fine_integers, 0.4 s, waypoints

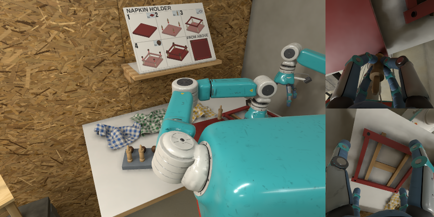R 537 -268 159, 0 1 -100, -1 100 1, 126, tips 0 -73 123, 72 0 123, 0 72 123, -72 0 123. L 356 -68 87, -2 5 -100, 69 -72 -5, 14, tips 0 11 122, 15 0 122, 0 -16 122, -13 0 122. Base. Camera -308 307 603, 87 -2 -49, -4 -100 -4
53705,-26838,15949,98,-31370,-88,12610,0,-7259,12320,7239,0,12327,0,7239,12327,-7239,0,12327,35583,-6806,8677,-28641,-11546,-79,1383,0,1116,12209,1472,0,12185,0,-1607,12197,-1260,0,12173,0,0,0

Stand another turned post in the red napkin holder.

53687,-26838,15960,97,-31371,-87,12610,0,-7253,12323,7235,0,12329,0,7235,12329,-7235,0,12329,35580,-6859,7942,-28645,-11553,-74,0,0,-2258,9032,-2827,-100,7386,0,2792,7199,3042,-100,7371,-12,1,1
